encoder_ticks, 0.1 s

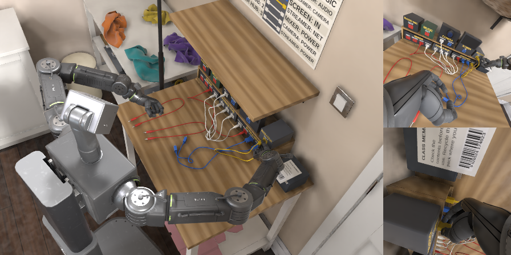R joints 85 45 -104 60 141 -39 125, 701 -248 119, 69 72 -7, -12 2 -99, 8, tips 9 30 104, 18 50 105, 4 52 105, -9 36 47, -19 35 42. L joints 94 74 -101 128 97 -32 79, 428 122 193, -22 -86 -47, -91 1 41, 10, tips 15 -23 91, 15 -55 91, 6 -37 63, -8 -34 55, -18 -33 50. Torso joints 660. Base. Camera -211 -659 1395, 46 42 -78, 71 -70 4
3016,2565,863,2736,3648,1604,3466,8,9,30,104,18,50,105,4,52,105,-9,36,47,-19,35,42,3116,2892,893,3507,3151,1683,2951,10,15,-23,91,15,-55,91,6,-37,63,-8,-34,55,-18,-33,50,660,0,0,2048

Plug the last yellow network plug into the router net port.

3011,2545,871,2700,3654,1588,3457,0,21,68,80,16,31,95,4,32,94,-9,36,47,-19,35,42,3114,2889,893,3503,3154,1684,2948,10,15,-22,91,14,-56,91,6,-37,62,-8,-34,55,-18,-33,49,660,0,0,2048
